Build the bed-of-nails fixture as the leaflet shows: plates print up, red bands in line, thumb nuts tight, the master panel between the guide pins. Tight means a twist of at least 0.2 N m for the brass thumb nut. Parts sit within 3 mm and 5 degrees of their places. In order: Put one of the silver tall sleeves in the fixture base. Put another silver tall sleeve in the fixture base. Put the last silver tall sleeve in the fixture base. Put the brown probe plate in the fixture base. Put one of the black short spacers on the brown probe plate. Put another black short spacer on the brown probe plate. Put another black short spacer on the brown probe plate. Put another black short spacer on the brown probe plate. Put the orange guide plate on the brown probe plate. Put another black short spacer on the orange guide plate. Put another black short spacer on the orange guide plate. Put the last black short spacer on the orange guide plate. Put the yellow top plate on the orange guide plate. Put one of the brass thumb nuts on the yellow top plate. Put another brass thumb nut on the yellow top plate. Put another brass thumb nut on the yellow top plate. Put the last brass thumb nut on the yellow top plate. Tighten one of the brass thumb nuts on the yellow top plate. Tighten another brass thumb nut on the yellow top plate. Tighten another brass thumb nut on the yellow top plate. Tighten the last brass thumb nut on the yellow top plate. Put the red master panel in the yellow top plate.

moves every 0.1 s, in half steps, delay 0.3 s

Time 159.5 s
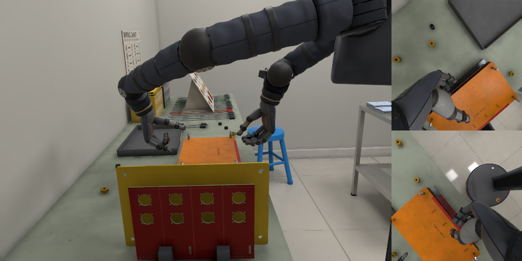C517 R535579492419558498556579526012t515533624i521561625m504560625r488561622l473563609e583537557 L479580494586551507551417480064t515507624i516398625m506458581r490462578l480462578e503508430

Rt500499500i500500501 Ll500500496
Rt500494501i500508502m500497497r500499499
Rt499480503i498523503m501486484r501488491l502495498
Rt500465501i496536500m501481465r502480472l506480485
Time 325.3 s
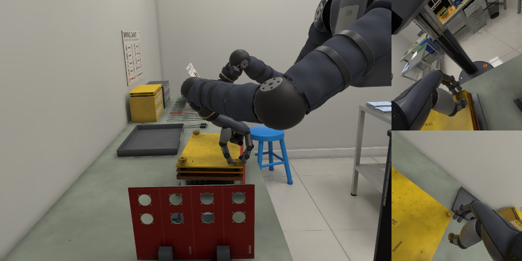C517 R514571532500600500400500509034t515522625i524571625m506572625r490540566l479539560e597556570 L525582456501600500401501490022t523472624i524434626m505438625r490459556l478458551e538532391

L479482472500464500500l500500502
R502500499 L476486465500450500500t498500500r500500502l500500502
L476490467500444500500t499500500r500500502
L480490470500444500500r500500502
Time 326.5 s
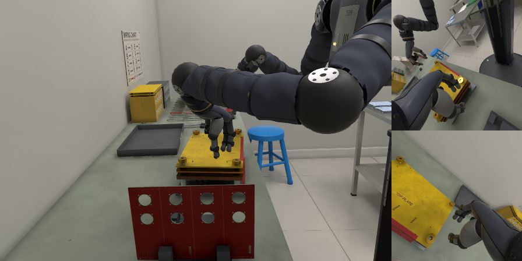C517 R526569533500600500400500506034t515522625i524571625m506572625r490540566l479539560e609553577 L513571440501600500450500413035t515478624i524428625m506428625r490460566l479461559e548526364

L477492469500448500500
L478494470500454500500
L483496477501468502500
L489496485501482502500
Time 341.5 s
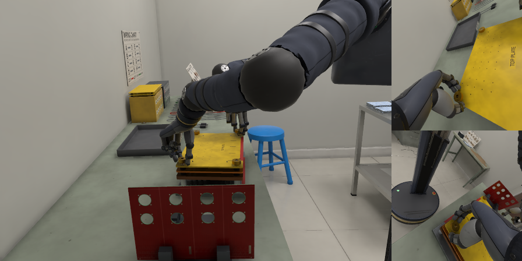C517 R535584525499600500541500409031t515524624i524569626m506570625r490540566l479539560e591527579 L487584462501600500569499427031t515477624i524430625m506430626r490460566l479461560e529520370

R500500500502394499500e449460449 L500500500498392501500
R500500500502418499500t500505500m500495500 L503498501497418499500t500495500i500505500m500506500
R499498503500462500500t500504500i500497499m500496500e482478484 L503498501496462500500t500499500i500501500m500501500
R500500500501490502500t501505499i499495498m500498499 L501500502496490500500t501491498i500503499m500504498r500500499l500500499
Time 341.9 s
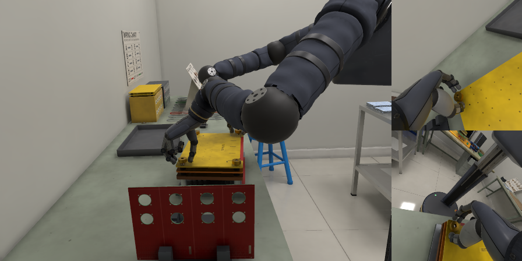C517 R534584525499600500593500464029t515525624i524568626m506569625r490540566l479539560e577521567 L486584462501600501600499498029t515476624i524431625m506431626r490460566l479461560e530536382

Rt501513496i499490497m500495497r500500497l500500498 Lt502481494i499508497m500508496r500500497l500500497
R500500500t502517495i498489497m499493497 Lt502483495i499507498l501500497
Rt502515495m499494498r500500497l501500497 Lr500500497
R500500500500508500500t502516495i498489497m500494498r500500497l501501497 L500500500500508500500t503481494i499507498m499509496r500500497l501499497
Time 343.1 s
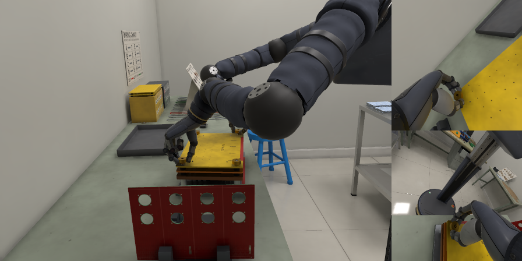C517 R535584525499600501575501434017t513530624i524562626m507562624r490540559l479540554e581520573 L487584462501600499593499464016t517469623i523438625m505439624r490460559l479460553e531530375

R500500500498570501500t504512497i499492497m500498499l500501499 L498500501502570499500t499480493m500508497
R500500500498568501500t503510497i499493497m500499499r500501499 L498500501502568499500t498481493i499507497m500507497
R500500500500568500500t503509498i499494498r500502499 L496500502502570499500r500499499
R500500500500570500500m500499500e544492529 L496498502502572499500m500508497
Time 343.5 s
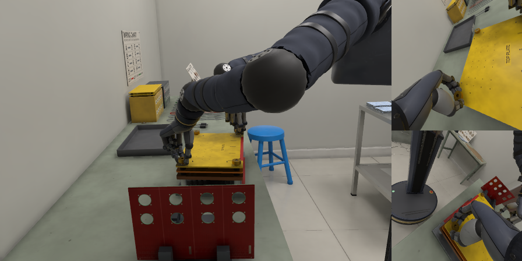C517 R535584525499600500519501402017t514529624i524562626m506561625r490541557l478541552e594522584 L487584462501600499552499415016t516470624i523438624m506438624r490459557l479459552e529517370

R502500499498574501500t504513496i499492498m500497499e547506521 L496498502502576499500t498478492i498509497m500509496r500498499
R501500497498582501500t504515496e559544504 L497498503502582499500t498477491i498510497m500510496
R501500497500588500500t504514496e562580481 L499498503502588499500i498511497
R501500497500594500500t504513497e561606455 L499498503502596499500
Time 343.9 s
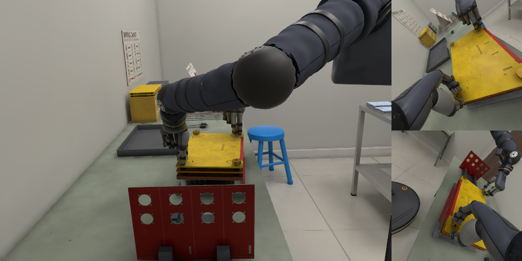C517 R534584525499600501467500406018t514529624i524562626m506562624r490543556l478542551e605522591 L487584461501600499502499400016t517469623i524438624m506438624r490458556l478458551e525518373

R499502498500600500500t505512497e547606438 L499498503500602500500
R499502498500606500500i498493498m500498499 L499498503500604500500t497478492i498510496
R499500498500608500500t504509498i499495499 L499498503500606500500t498484494i499508497m500507497e458494593
R499500498500608500500t501503500i500498500m500499500 L499498503500608500500t499495498i500503499m500503499
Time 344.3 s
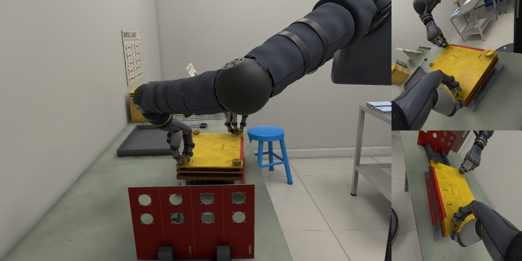C517 R535584525500600500416500445017t513530624i524561626m506562625r490543556l478542551e618537587 L487584461501600500440500420016t516469623i524438625m506438624r490457556l478458551e519523386

R499500498502600499500t500499500i500501500m500501500 L499498503500602500500t501501500i500499500m500499500
R499500498502562499500t500498500i500502500m500502500 L499498503497562499500t500502500i499498500m500498500
R501502497502516499500t501497500i500504500m500504500 L498500501497514499500t500503500i499497500m500497500
R502504499504460498500t501497500i500505500m500504500 L500500500498460501500t500504500i500497500m500496500
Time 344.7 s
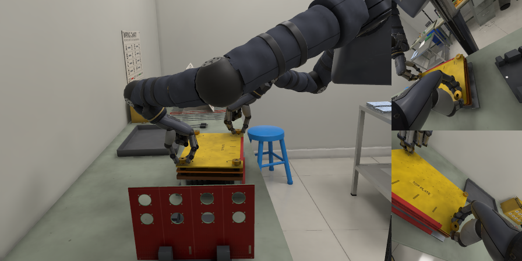C517 R535584525499600499402499522018t513529624i524562626m506562625r490543556l478542551e620554571 L486584462500600501401500487017t516469623i524437624m506437625r490457556l478458551e511522405

R500502500504414498500t502496499i500507499m500505500r500498504l501498502 L502500499498416501500t500503500i500498500
R501500502501396497500t502498499i499505499r500499503l501497503 L502500499500398500500e526502421
R503500501499394498500t501499500i499502500r500498507l500499504 L502500499500394500500t499502500i500499500m500498500r500500503l500501503
R501500502498396501500m500501500r500500504l500499503 L502498499500396500500t499502501r500500504
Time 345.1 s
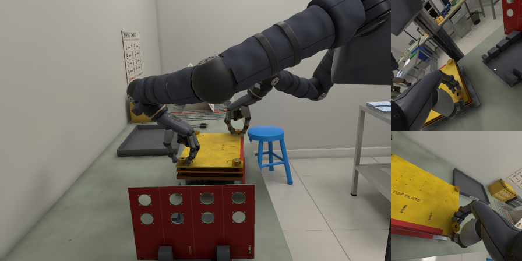C517 R534584525499600500406499535025t513525625i525566626m506566625r490543556l478542551e618557567 L486584462500600500400500501024t517472623i524433625m506434625r490457556l478458551e510523408

R501500502498400501500r500500504 L502500499502400499500i500499500m501498500r500501504l501503504
R501498502497404499500r500500502l500500502e459430540 L500500500502404499500t499501501r500502506l501501504e537480420
R500498500499406498500t501501500r500500502l500500502e440422531 L500500500500406500500r500503504l500501504
R497498503500412500500r500500502 L502498499500412500500r500502503
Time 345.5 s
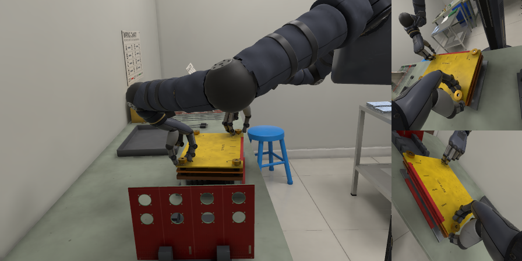C517 R535585525500600501409500458031t514523624i524570626m506569625r490541562l478540555e620543583 L486584462500600499429499430029t516475623i524432625m506431625r490457558l478459553e517523390

R497498503498422501500l501500502e448474491 L503500501503424501500r500500502l500500502
R500500500497428499500r500499501 L503500501501430502500r500500502
R500498500499430498500r500499501l501500502 L504500500500432500500l501500501
R500498500500430500500l500500501 L503500501502430499500e523514483
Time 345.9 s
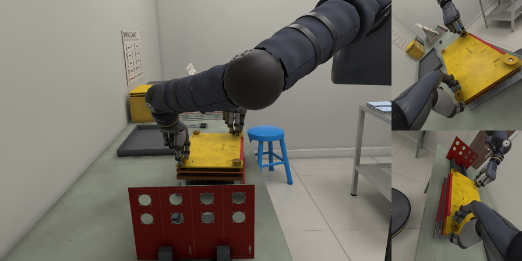C517 R534584525499600501457501410031t515524624i523570626m506569625r490541565l478539557e609529589 L486584462501600499491499400031t515476624i524431625m507430625r490460564l478461558e524518375

R498500501500430500500 L501500502500430500500e529544491
R500500500502424499500 L501500502500422500500e534570507
R500500500502408499500 L500500500498408501500e532584523
R500500500502398499500 L499500498498396501500
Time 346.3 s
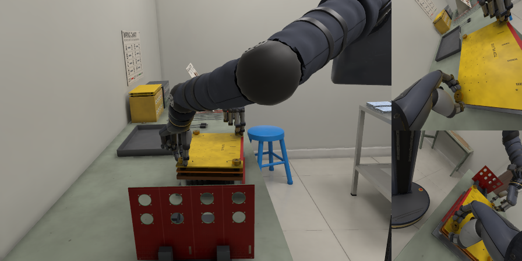C517 R535584525499600500510500401031t515524624i523570626m506569625r490540566l479539559e598527584 L486584462501600500543499410031t515476624i524431625m507430625r490460566l479461559e528516370

R499500498502394499500 L497498499498392501500
R498500501502394499500t500505500i500494500m500496501e438472440 L498500501498392501500t500495500i500503501m500504501
R498500501502394499500e444456448 L498500501498392501500
R501500502502414499500i500493499m501496500 L501500502497412499500t500495500i500504500m500505500
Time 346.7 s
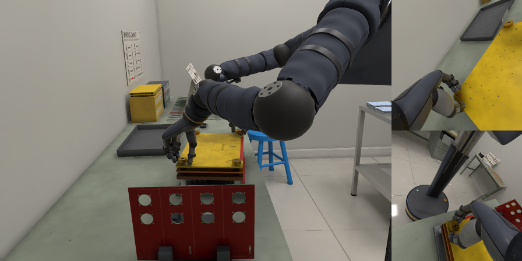C517 R535584525499600500570500429031t515524624i523570626m506569625r490540566l479539560e584524573 L487584462501600500590499456031t515476624i524431625m507430625r490460566l479461559e535533374

R501498502502456499500t500504500i500498500m501495500 L503500501497456499500t500498499i500502499m500501499
Rt500503499i500496499m500498499 L503500501t501492498i499504499m500503498r500500499l500500499
Rt501513497i499493498m499494498r500500498l500500498 L500500500497498499500t502483495i499507498m499507497r500500497l500500498
Rt501518494i499490497m499492496r500500497l501500497 L500500500t503473490i498512496m499512495l501500497
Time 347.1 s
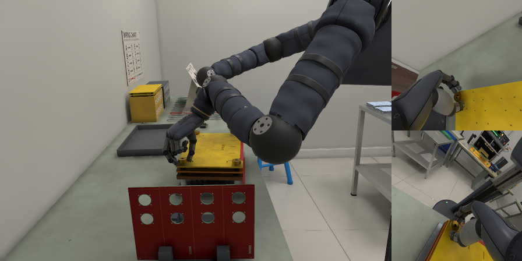C517 R535584525500600500600500496022t515528624i524565626m506566626r490540566l479539560e572517563 L486584462500600502595499530025t514474625i524434626m507434626r490460566l479461559e536549393

Lm499510496r500500497
R499500498501520502500t501516495i499491497m500492497r500500497l501501497e503498507 L499500498499522498500t502474490i499510497m500511496r500500497l501499497
R500500500501562502500t501515495r500500497 L497500499500564500500
R500500500498594501500t501514496i498492498l500500498 L499500498500594500500r500500497l500500498
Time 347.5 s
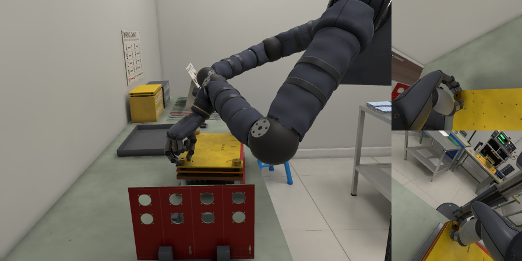C517 R535584525500600500600500501017t515530624i524562625m506563625r490540564l479539558e572517562 L487584462500600501594500535017t515470624i523438624m506437624r490460563l479461557e536550395

R499500498498606501500t502514496i498492498r500500497l500500498e553520560 L499500498500606500500i498508497m499510496r500500497l500500498
R499500498498606501500t503515495l500500498 L497500499500608500500t501477491i498507497m499509496l500500498
R499500498498602501500t502514496m500493498r500501497l500501498e568516564 L499500498502606499500t501479492m499508496r500499498l500499498
R499500498498596501500t502513497i498493498m500495498l500501498 L497500499502598499500t501480493i499506498m500507497e474412461
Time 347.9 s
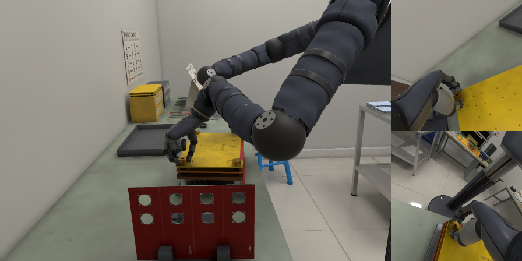C517 R535584525499600500592501461017t514531624i524561625m506563625r490540561l479540555e576519567 L487584462501600500600499495016t516469624i524439624m507438624r490460560l479460554e536543383

R500500500498584501500t501512497r500501498 L497500499504584498500t501479493i499507498m500508497r500499499l500499499e467418480
R500500500498572501500t501510497i499495498m500496498l500501499 L497500499504572498500t501477492i499508498m500509497r499499499l500499499e468436497
R498500501500568500500t501509498i499496499m500497499r499501499l500501499 L496500500503570501500t500477491
R497500499500570500500t502508498 L496500500503570501500r500499499l500499499
